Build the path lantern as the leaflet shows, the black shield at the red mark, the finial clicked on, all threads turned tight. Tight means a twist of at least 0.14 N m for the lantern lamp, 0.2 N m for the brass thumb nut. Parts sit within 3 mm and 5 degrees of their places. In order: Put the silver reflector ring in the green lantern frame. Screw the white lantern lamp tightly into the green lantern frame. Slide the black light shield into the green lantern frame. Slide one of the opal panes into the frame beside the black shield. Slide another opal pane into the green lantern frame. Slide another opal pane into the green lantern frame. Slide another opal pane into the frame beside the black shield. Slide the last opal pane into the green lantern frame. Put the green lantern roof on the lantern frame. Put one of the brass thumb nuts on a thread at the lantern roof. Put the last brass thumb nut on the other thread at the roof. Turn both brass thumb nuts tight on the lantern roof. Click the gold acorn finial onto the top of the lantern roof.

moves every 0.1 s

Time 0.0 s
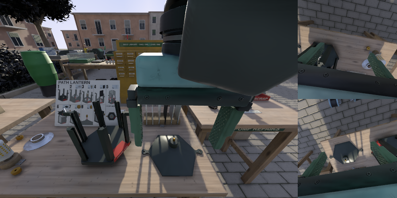C527 R516534279500600500400500502110e589502276 L414541283500600500400500503110e370503221

hold
R500498500 L500499500
R500495499e497504506 L500495499e501493498
R500490499e495505509 L500489499e502486496
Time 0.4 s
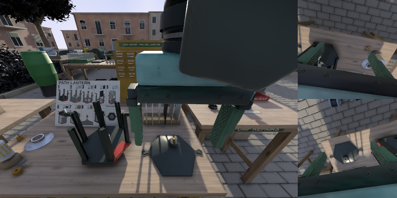C527 R516534279500600500400500502110e588504278 L414540283500600500400500503110e371504221

R500485500e495500508 L500484500e502481496
R500481500e494495506 L500481500e502478496
R500477499e494491504 L500477500e503475496
R500475499e494489503 L500475500501500500500e504474496
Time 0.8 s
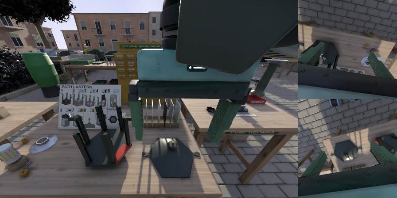C527 R516533281500600500400500502110e586511283 L414539285500600500400500503110e372502222

R500476500e494487502 L500476500e503475496
R500478500e495486501 L500477500e503476497
R500479500e496486500 L500478500e503477498
R500481500e497486500 L500481500e502478498
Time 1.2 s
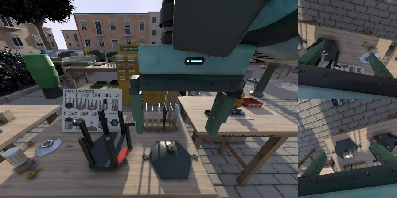C527 R516532284500600500400500502110e584514286 L414538287500600501400500503110e374501223

R500480500501500500500e497485500 L500481500e502478498
R500479500e497483499 L500479500e502477498
R500478500e498480497 L500477500e502477498
R500479500e499480497 L500479500e502477497
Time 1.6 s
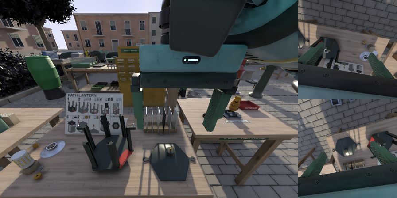C527 R516532286500600501400500502110e583516288 L414538290500600501400500503110e375500225

R500479500e500480496 L500479499e502477497
R500480500e500480496 L500480500e502477497
R500480499e500479496 L500480500e502477497
R500479499e500479496 L500479500e502477497
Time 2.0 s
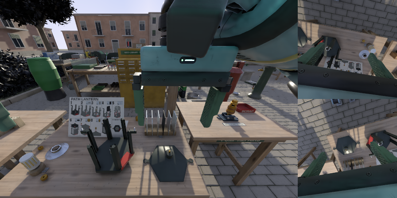C527 R516532289500600501400500502110e583516289 L414539293500600501400500503110e376499227

R500481500e500480496 L500480499e501477497
R500480500e500479495 L500480499501500500500e501476497
R500479500e500478494 L500479500e502474496
R500479500501500500500e500478494 L500478500e503473497
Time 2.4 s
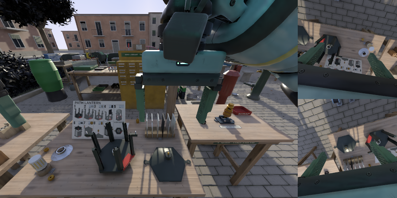C527 R516534294500600501400500502110e583518292 L414541298500600501400500503110e377500230

R500479500e500479493 L500478500e504472497
R500480500500500500500e500479492 L500480500e504472497
R500484500e501481492 L500484501499500500500e503474499
R500489501499500500500e502484492 L500489502e503475500
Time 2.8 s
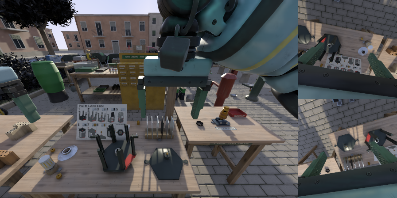C527 R516538301500600501400500502110e584520296 L414544305500600501400500503110e379499236

R500495503e501491495 L500494502e503483501
R501500503499500500500 L500499502499500500500
L500502501
L500499500
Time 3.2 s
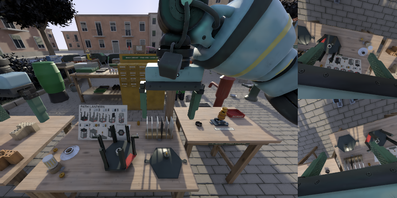C527 R516541305500600500400500502110e584521297 L415547308500600499400500503110e380498240

hold
hold
hold
B506502504
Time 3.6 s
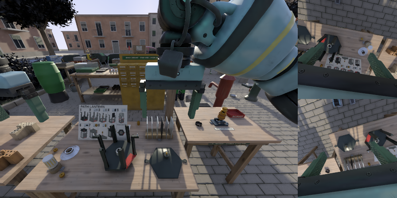C527 R516540305500600500400500502110e584521297 L415547308500600499400500503110e379498240

B517507510
B529513518
B539518524
B548522530
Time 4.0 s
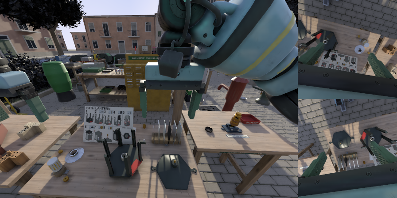C527 R516540305500600500400500502110e586521293 L415546308500600500400500503110e381498238

B553525533
B555526535
B554525534
B550523532
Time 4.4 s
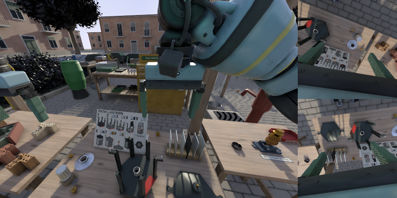C528 R516540304500600500400500502110e586521292 L415547308500600499400500503110e381498238

B544520527
B535516522
B523510515
B511505507
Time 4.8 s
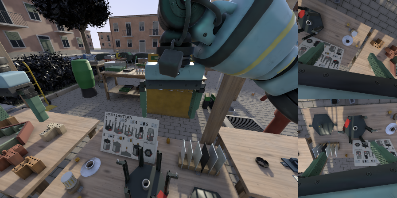C528 R517540304501600500400501502110e585521295 L415547308500600499400501503110e380497238

hold
hold
hold
hold
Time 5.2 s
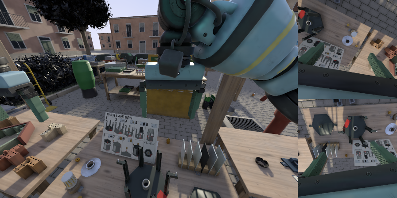C527 R516540304500600500400500502110e584521297 L415546308500600500400500503110e379498240

hold
hold
hold
R513502498e515495494
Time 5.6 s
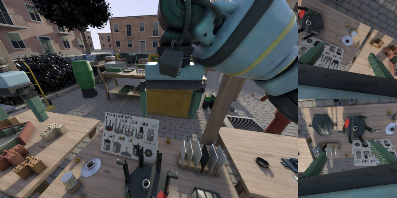C527 R517540304500600500400500502110e584521297 L415546308500600500400500503110e379498239

R527506497e533490486 L500500500
R542509496e548488477
R552510494e555488469
R557511493e557490463
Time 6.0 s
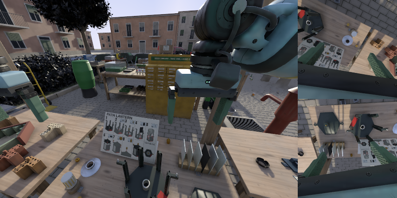C527 R536544302500600500400500502110e603516287 L415546308500600500400500503110e379498239

R559512493e554501463
R560512493e550511464
R560514493e546514461 Le501499501
R560513493e541516460
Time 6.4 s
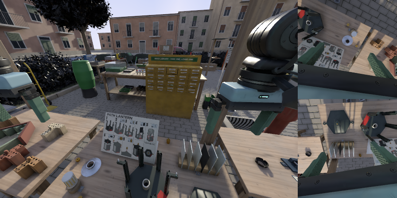C527 R562551300500600500400500502110e626520271 L415547309500600499400500503110e379498240

R560512493
R560513493
R559512493
R557512493
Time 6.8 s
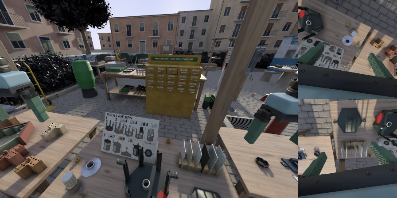C527 R588556297499600500400499502110e641531254 L415547308500600500400500503110e379498239

R552511494
R541509495
R528506496
R514503499
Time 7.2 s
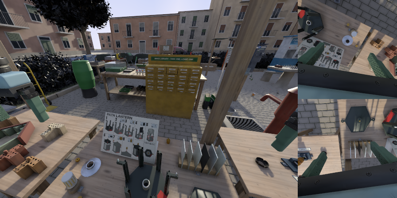C527 R604560295499600500400499502110e647540242 L415547308500600500400500503110e379498240

R504501500
R500500500500500499500
hold
hold
L499500500
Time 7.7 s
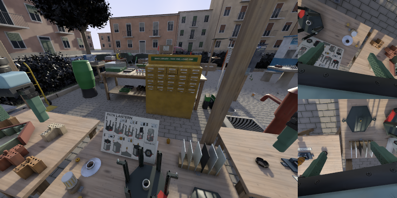C527 R605560295500600500400500502110e647540241 L415547308500600500400500503110e380497240

L495501501500498499500
L490502502501497499500
L486503503502495498500
L482504503503493498500
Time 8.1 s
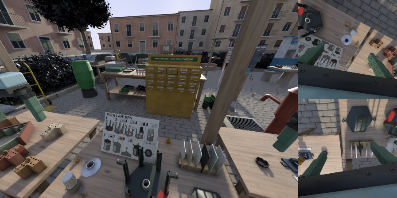C527 R604560295500600500400500502110e647540241 L411548309502600501400502498110e377500238

L477507503503492497500e490512491
Re500497499 L473509504502491496500e489514490
L470512504502490496500e487517490
L467516504503489496500e485520489
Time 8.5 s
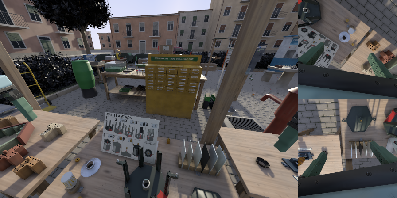C527 R604559294500600500400500502110e647539240 L399551310507600505402508484110e372506234

L465521504503488495500e484524489
L464525503502488495500e484527490
L465530503501488495500
L468535503501488495500
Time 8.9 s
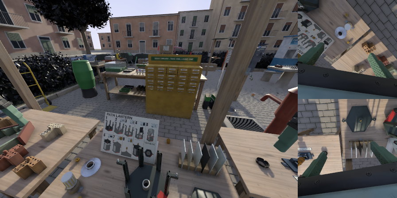C527 R604560294500600500400500502110e647539241 L384562311513599510407516467110e365518230

L471541503500488494500
L475546504499489494500e488537499
L480551505498490495500e489540503
L486554507498491495500e492539506
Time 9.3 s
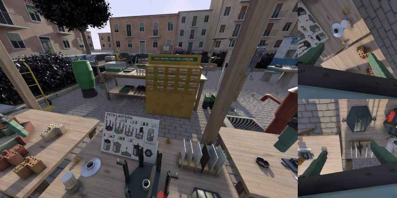C527 R604560295500600500400500502110e647539241 L373583313520597512416524452110e360535229

L493556509497493496500e495538509
L501560509496495496500e496542514
L507556512496497497500
L514556513496499498500
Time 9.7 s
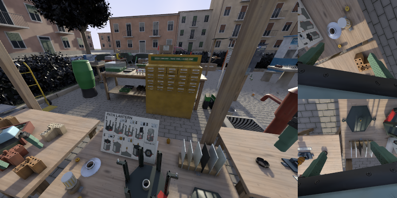C527 R604559295500600501400500502110e647539241 L372607317526596509421526444110e358552235

L519559513495500499500e505533522
L521553516497501501500e508530526
L523549518498503502500e510527527
L524546517498505502500e512523528
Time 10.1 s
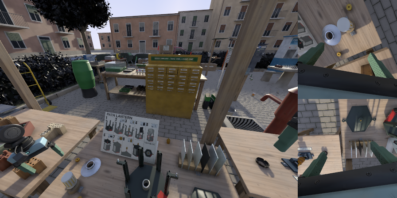C527 R604559295500600501400500502110e647539241 L381632324526597503420523444110e361566246

L525543517498506503500e514520529
L525536518499506505500e515516528
L525532517500507506500e515513528
L524528516500508506500e515510527
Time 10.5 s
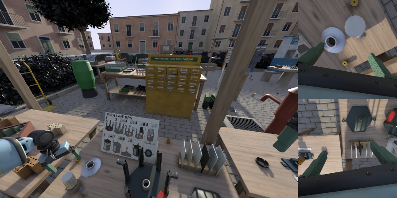C527 R604560295500600500400500502110e647539241 L393649331520598498414516452110e368574259

L521523516501508506500e515507525
L519519515501508506500e516505524
L517515514501507506500e515503521
L514512513502507506500e514502519
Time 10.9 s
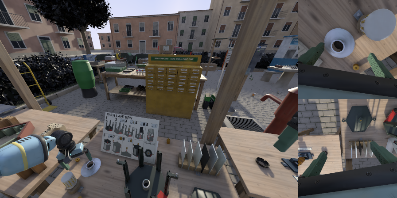C527 R604560295500600500400500502110e647539241 L401657338511599497408509463110e375576270

L511510512502506506500e512501516
L509507511502505505500e511500514
L508506508501504504500e509500512
L506503507501504504500e507499509
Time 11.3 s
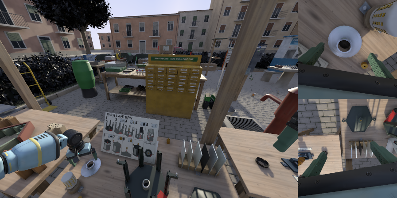C527 R604560295500600500400500502110e647539241 L405661343503600499404502471110e380576276

L504503505501503503500e505499506
hold
L500500501
hold
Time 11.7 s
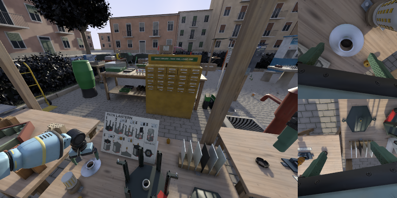C527 R604560295500600500400500502110e647539241 L406662344500600500404500473110e381576278

hold
L501509501500500500466
L501518503500500500460
L500524503500500500468
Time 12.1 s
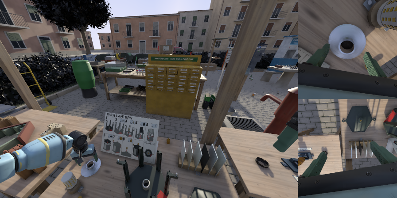C527 R604560295500600500400500502110e647539241 L407667345500600500404500473079e383578279

L500525503
L500523501
L500518500
L500510500
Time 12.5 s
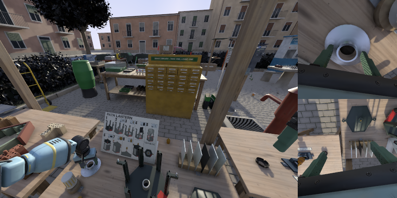C527 R604560295500600500400500502110e647539241 L407676345500600500404500473068e387583280

hold
hold
L500500500500500500476
hold
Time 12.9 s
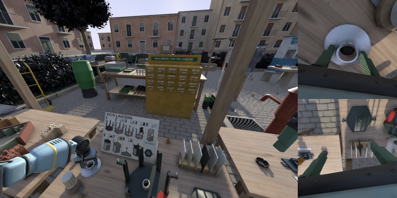C527 R604560295500600500400500502110e647539241 L407676345500600500404500473057e387584281

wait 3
L500500500500500500494
hold
hold
L500488500
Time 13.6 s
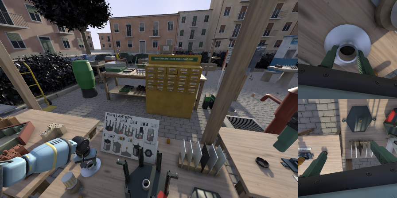C527 R604560295500600500400500502110e647539241 L407676345500600500404500473049e387584281

L501474500500501500500
L502459500500504500500e485478496
R500500500 L505451498500507500500e484474496
L510444498500508500500
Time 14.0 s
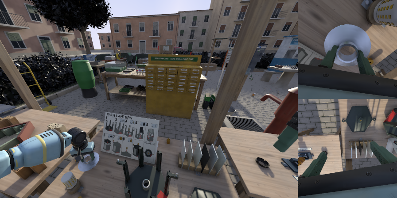C527 R604560295500600500400500502110e647539241 L408657345500600501402500481049e381575279

L517443498499509500500
L524445498499509500500
L530448498500509500500
L536452497500509500500
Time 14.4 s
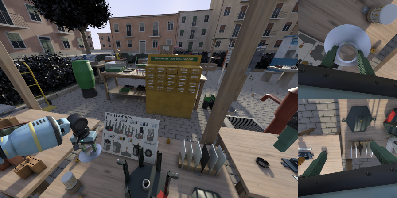C527 R604560295500600500400500502110e647539241 L420633345500600501400500494049e379567279

L541455497499509500500e510483515
L545460497499509500500e515484518
L548464496500509500500e518487519
L551468493500509500500
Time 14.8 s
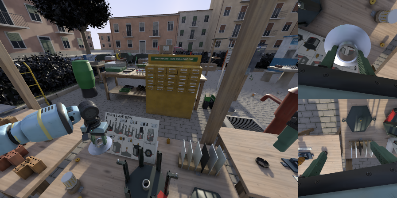C527 R604560295500600500400500502110e647539241 L440616343500600501400500508049e385560286

L552473490500509500500
L554477486500509500500
L555483482499509500500
L555490478499509500500e530495519
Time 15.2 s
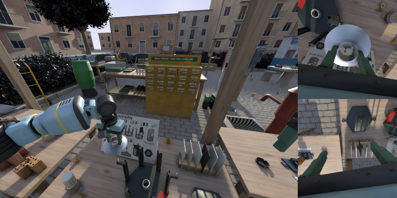C527 R604560295500600500400500502110e647539241 L464607336500600500402500521049e396558295

L554496475500509500500e530496517
L553503472500509499500e531501515
L551509470500509499500
L547512470500508500500
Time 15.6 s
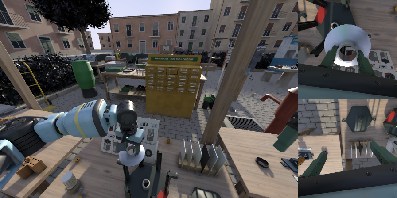C527 R604560295500600500400500502110e647539241 L487609324500600500406500535049e411558303

L543513473500508500500
L532513480500506500500
L520513487500505500500
L509508494
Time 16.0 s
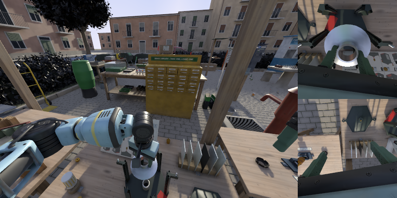C527 R604560295500600500400500502110e647539241 L499614316500600500410500543049e422562306

hold
hold
hold
L502512501
L503526501
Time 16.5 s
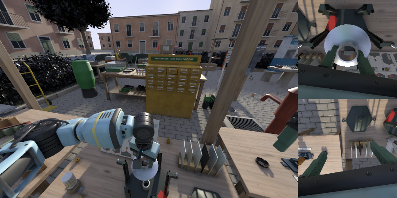C527 R604560295500600500400500502110e647539241 L500616316500600500410500543049e423563306

L502538501e502517498
L501544501e501520497
L500548500e501524495
L500549500e502525494
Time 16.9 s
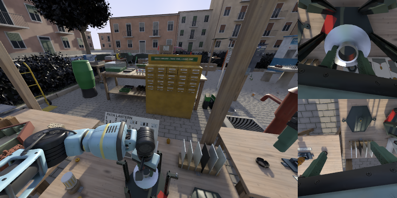C527 R604560295500600500400500502110e647539241 L500635316500600500410500543049e424572304

L500548501e503523494
L500546500e504523493
L500537500e504518494
L500526500
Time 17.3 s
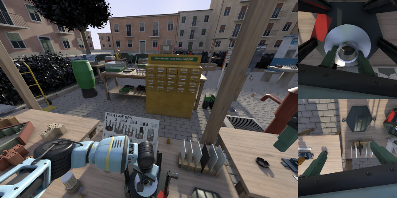C527 R604560295500600500400500502110e647539241 L500655316500600500410500543049e426582302

L500514500
hold
hold
hold
L500501501
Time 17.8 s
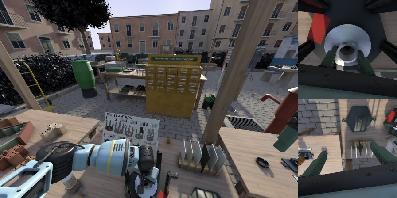C527 R604560295500600500400500502110e647539241 L500658316500600500410500543049e427584301

L500503501
L500505501
L500506501
L500506501
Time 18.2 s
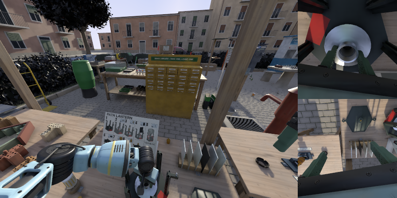C527 R604560295500600500400500502110e647539241 L500661316500600500410500543049e427585301

L500506501
L500505501
L500505501
L500506501
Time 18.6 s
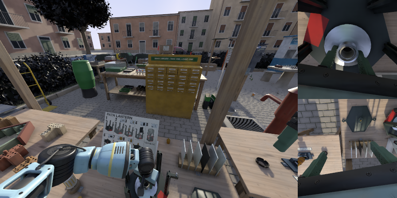C527 R604560295500600500400500502110e647539241 L500663316500600500410500543049e428586300

L500506501
L500506501
L500506502
hold
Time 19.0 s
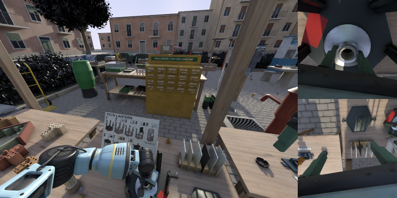C527 R604560295500600500400500502110e647539241 L501665316500600500410500543049e428587300

L500500501
hold
hold
hold
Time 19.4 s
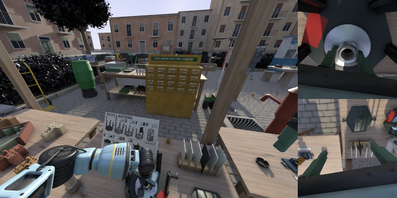C527 R604560295500600500400500502110e647539241 L501665316500600500410500543049e428587300

hold
hold
L500500501500500500513
hold
hold
